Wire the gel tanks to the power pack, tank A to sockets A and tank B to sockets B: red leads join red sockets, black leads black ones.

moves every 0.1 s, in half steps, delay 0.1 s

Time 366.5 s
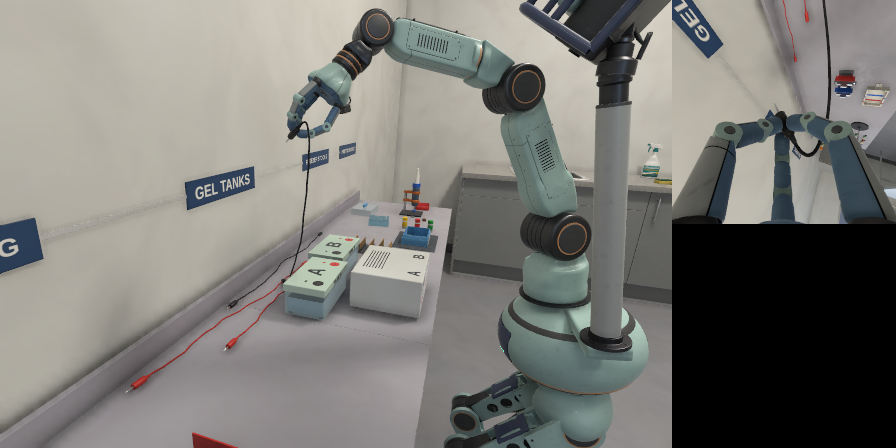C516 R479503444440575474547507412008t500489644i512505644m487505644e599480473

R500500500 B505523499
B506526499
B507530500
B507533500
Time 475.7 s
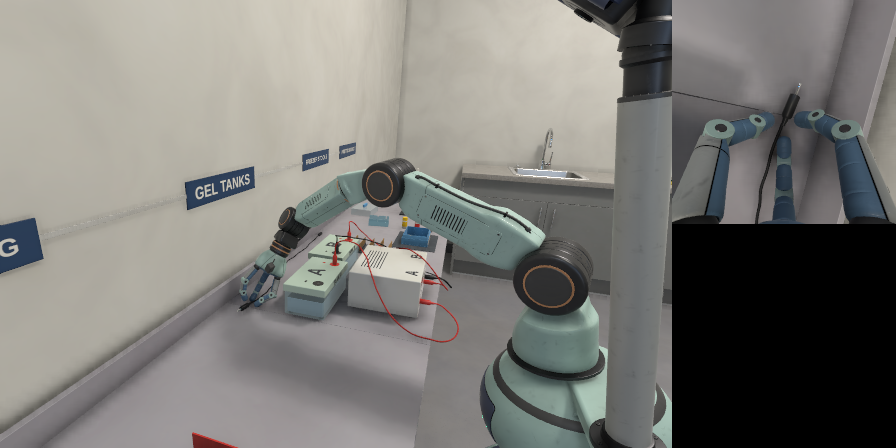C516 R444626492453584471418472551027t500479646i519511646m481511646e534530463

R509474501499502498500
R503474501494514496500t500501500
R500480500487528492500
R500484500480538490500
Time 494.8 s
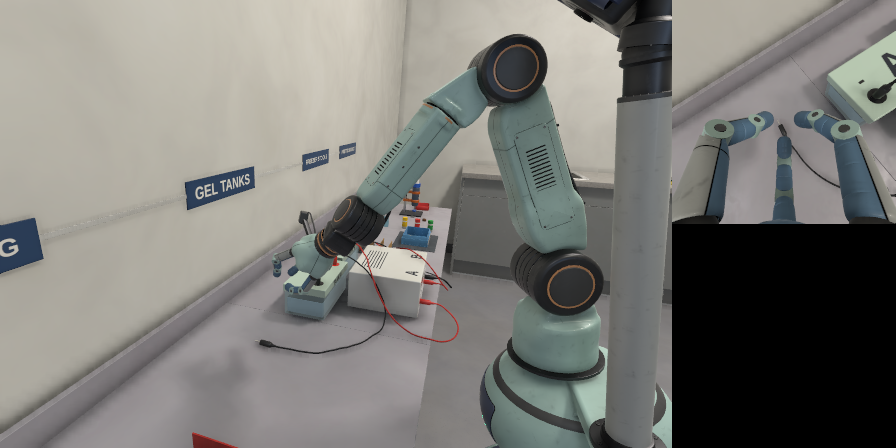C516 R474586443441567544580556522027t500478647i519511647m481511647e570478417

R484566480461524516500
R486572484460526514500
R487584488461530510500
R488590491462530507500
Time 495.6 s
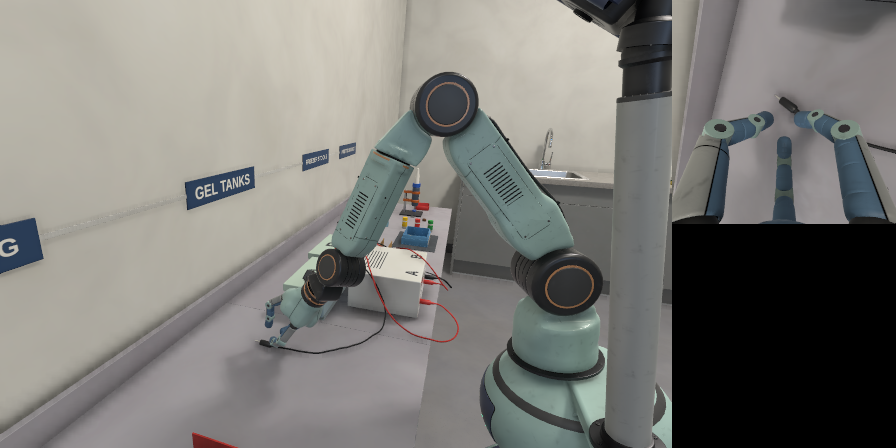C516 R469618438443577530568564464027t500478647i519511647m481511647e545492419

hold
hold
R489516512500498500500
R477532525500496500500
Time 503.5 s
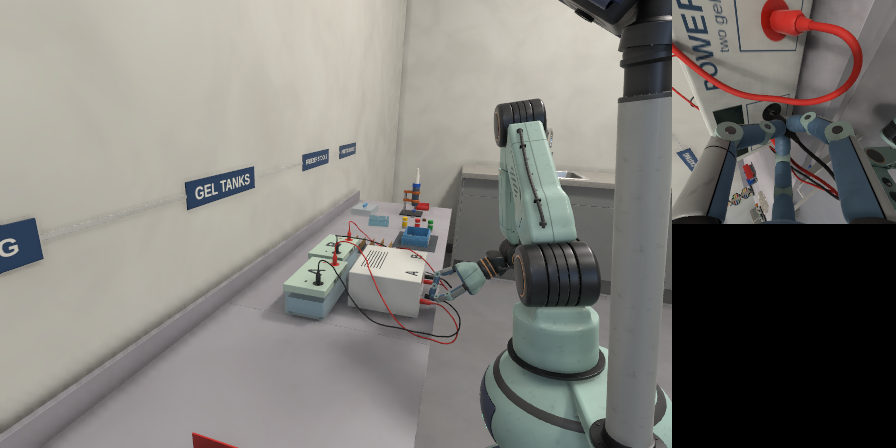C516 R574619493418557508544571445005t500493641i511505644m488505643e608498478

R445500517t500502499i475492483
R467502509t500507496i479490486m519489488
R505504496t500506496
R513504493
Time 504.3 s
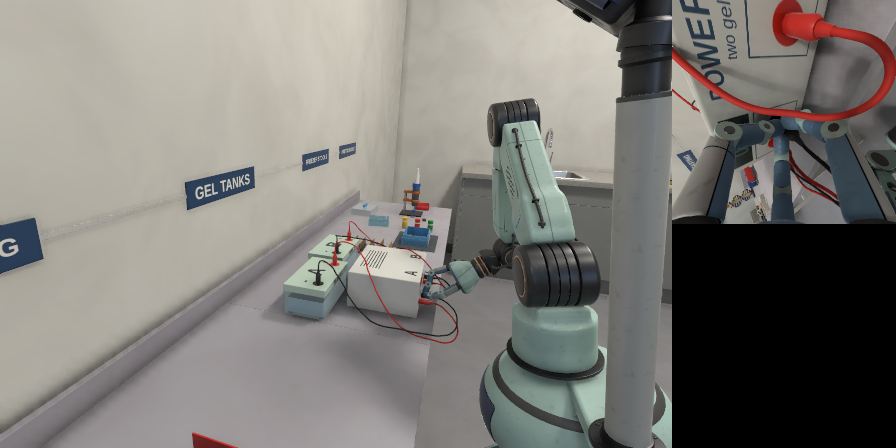C516 R570619494418557508544571445004t500492641i512498642m490502642e604498478

R504502499i479499488
hold
Rt500509494
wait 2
R502502499t500505497i488497493m512497493
R504502499499500503500t500501500i498500499m502499499
R514504497498502513500t500498500i502501500m499501500
R525506493499506526500t500497500i502502500m498501500
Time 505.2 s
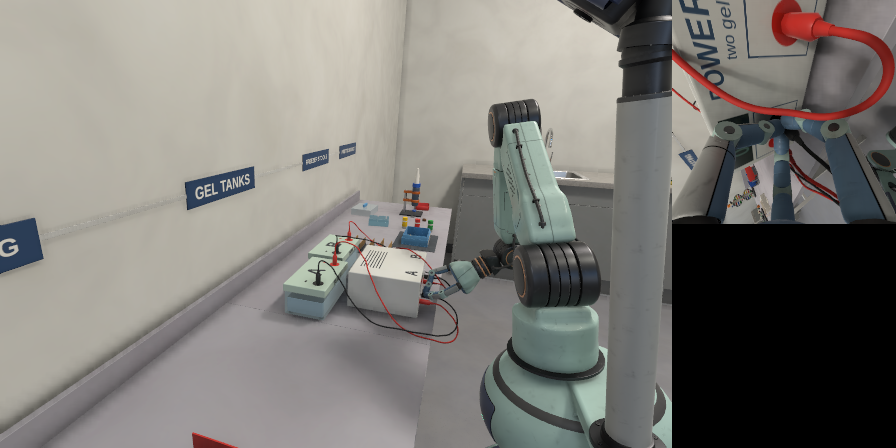C516 R570619494416553508541573445006t500491642i513498642m489502643e607500480

R531506491499508534500m499502500
R531506491500506536500
R529506492500506536500i501502500
R527506493499506534500t500496503i503506502m497503502
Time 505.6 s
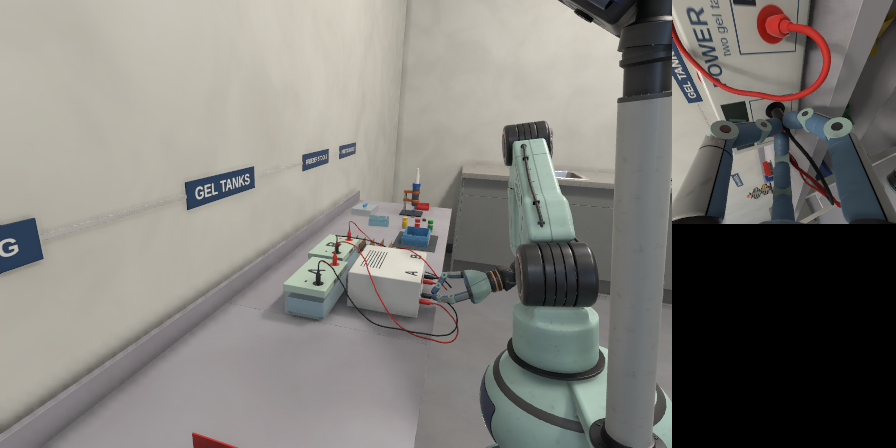C516 R576620492406533512521579443009t500489641i514500642m488504643e618511487

R518504496498504520500t500493504i503508503m495505503
Rt500492504i503508503m495505503
Rt500494503m496504502
Ri501503502
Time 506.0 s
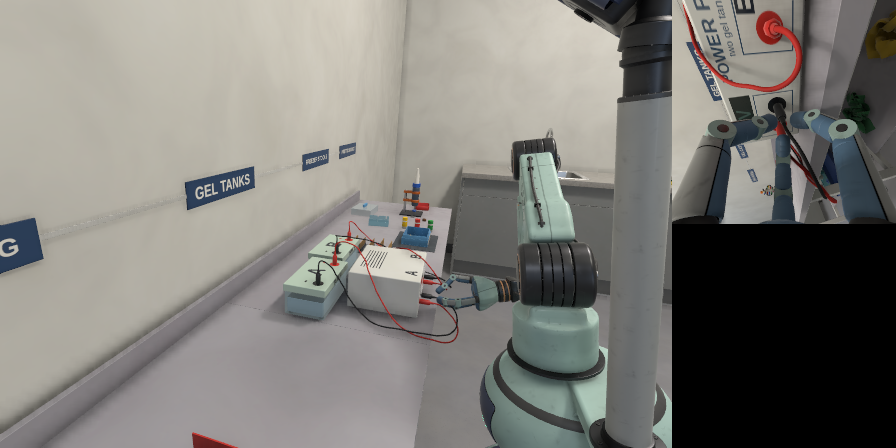C516 R579620491403522514510581442020t500482645i517508645m484508645e627520491

Rt500502501i497500501m503499501
R501500497t500504501m503499501
R501500496t500504500i495498500m504498500
Rt500505500i496498500m505498500
Rt500505500i496498500m505498500
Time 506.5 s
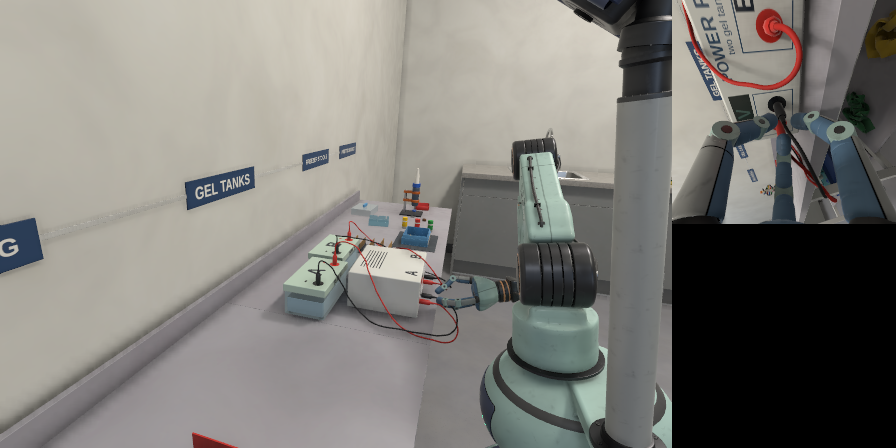C516 R579620491403522514510581442017t500484647i515508647m485508647e627520491

Rt500508497i490495495m510494495
Rt500502500i498499500m502499500
hold
R494500502t500500502i500500502m500500502
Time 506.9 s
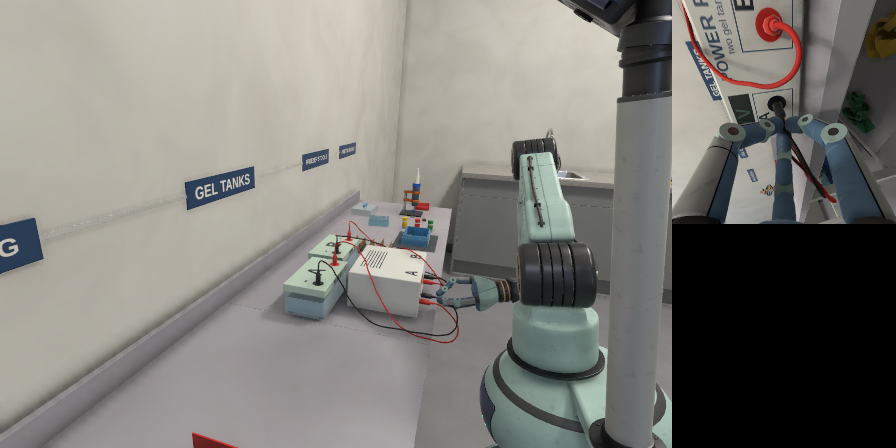C516 R579620491403522514510581442003t500491645i509505645m492505645e627520491

R464502511t500505497i493496496m507496496
R436502518t500509495i488493493m512493493
R471500508t500503497i494497495m506497495
R513500495t500493502i504501500m496501500
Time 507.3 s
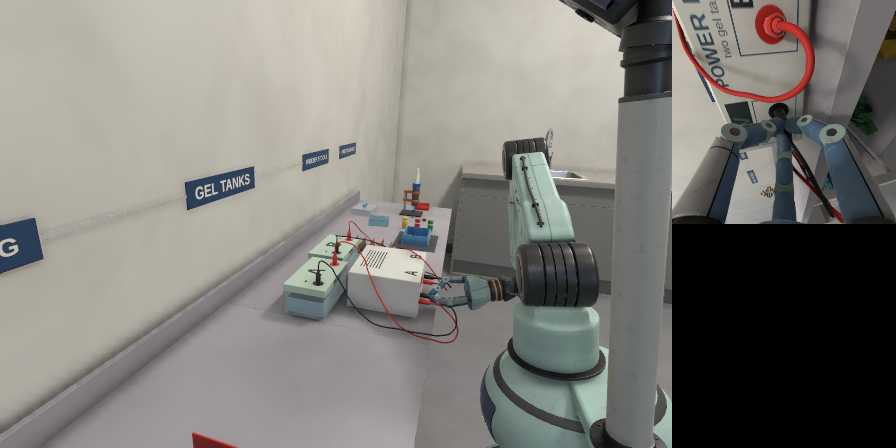C516 R573620493403522514510581442001t500493644i507506645m492506645e621520493

R527502493t500487503i510505502m490505502
R529500492t500487502i511506501m488506502
R521500495t500492501i508505501m491505502
Ri504502500
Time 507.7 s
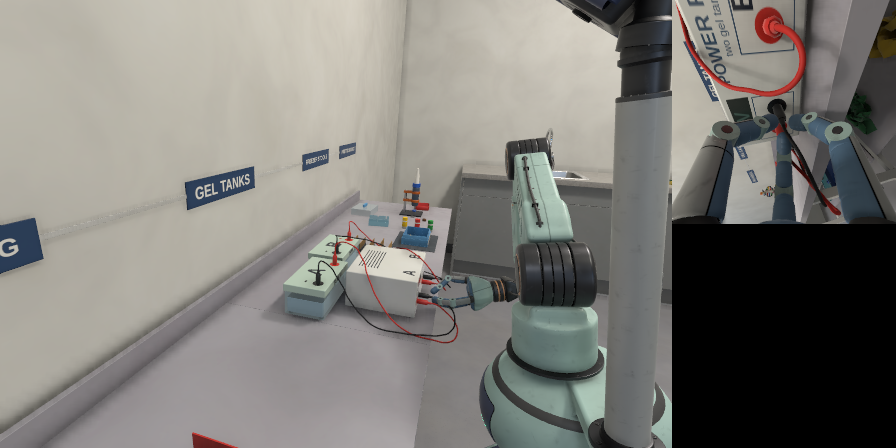C516 R577620491403522514510581442018t500482646i515508646m486508646e625521492

Rm499501500
hold
R502498499t500498500i501501500m499501500
R510494499
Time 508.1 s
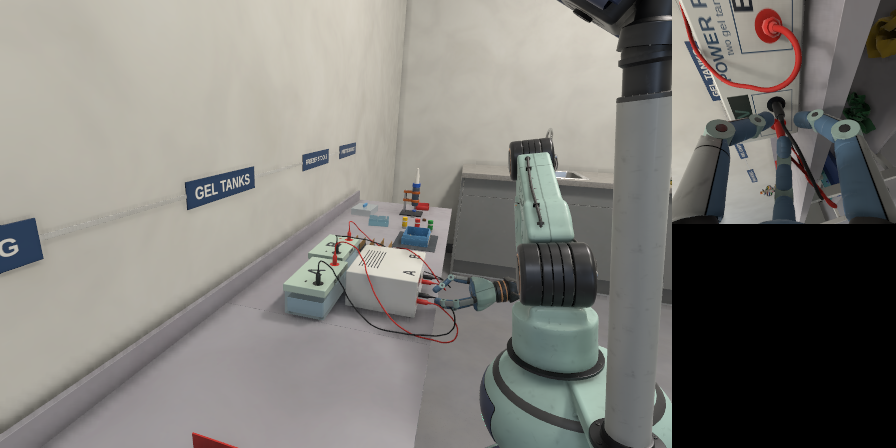C516 R577621491403522514510581442026t500479647i519510646m482511647e626521491

R521488499
R535478496
R547466494t500494500i505503500m495503500
R556456491499498490500t500490500i509505500m491505500
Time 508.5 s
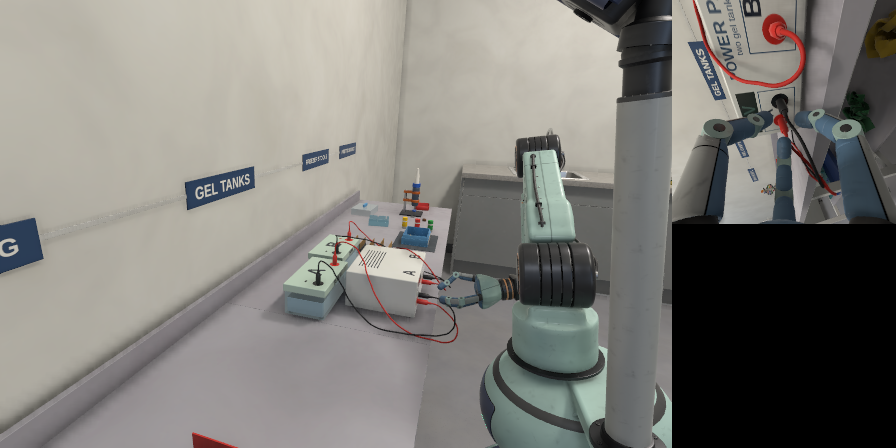C516 R583617491404522514510581442029t500477647i520511646m480512647e632515486

R562448491496498478500
R566440489496500472500
R566438489495500468500
R558446490495498468500
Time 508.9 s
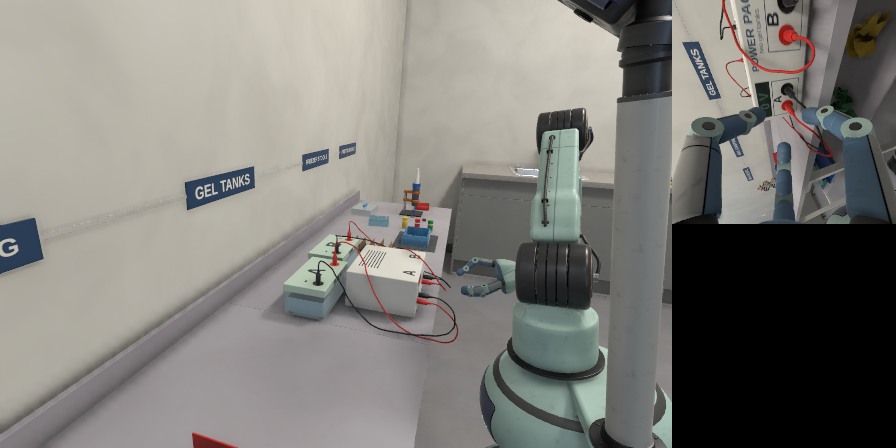C516 R598605489409538514523577440048t500467647i528516646m472516647e631495468

R550454493496498470500
R528474496496500482500
R508492499498500494500
hold
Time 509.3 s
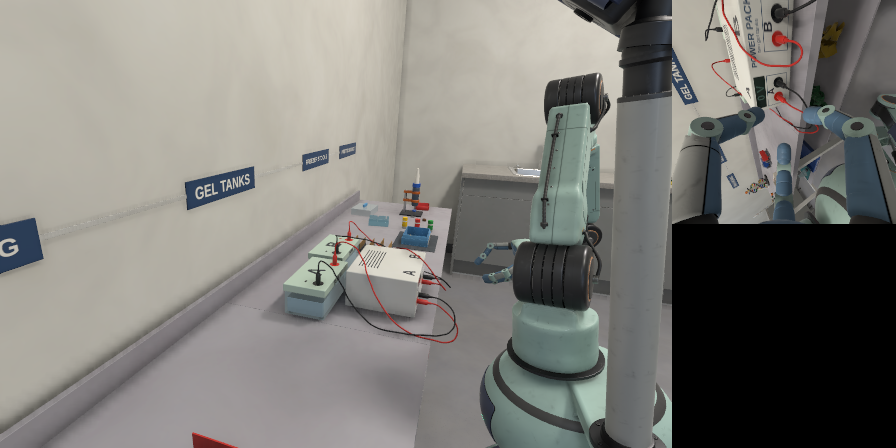C516 R607598487417554512536570438049t500467647i528516646m472516647e626486458

hold
hold
hold
R500500500
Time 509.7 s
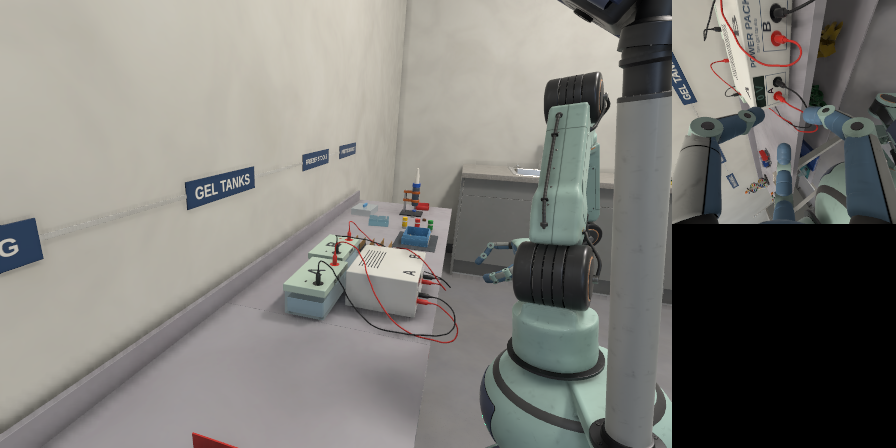C516 R607598487417554512536570438049t500467647i528516646m472516647e626486458

hold
hold
hold
hold
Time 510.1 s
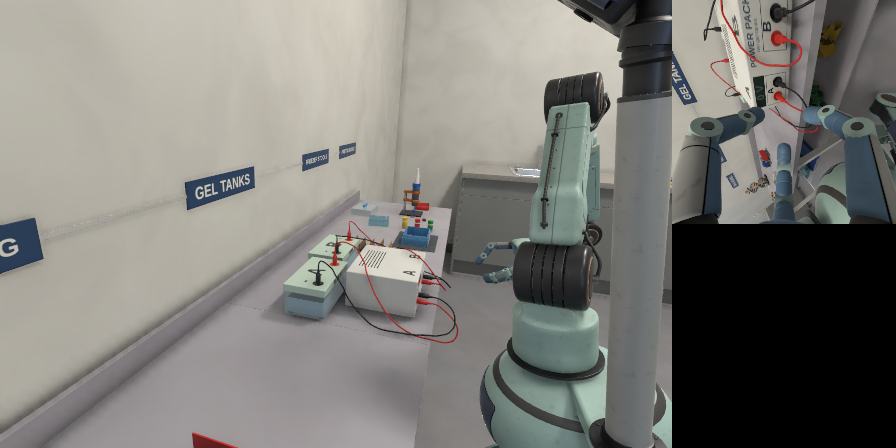C516 R607598487417554512536570438049t500467647i528516646m472516647e626486458

hold
hold
hold
hold
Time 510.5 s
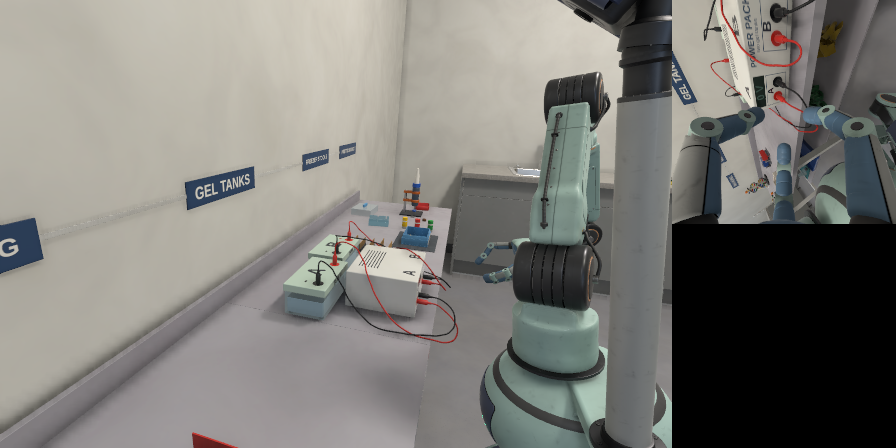C516 R607598487417554512536570438049t500467647i528516646m472516647e626486458

done
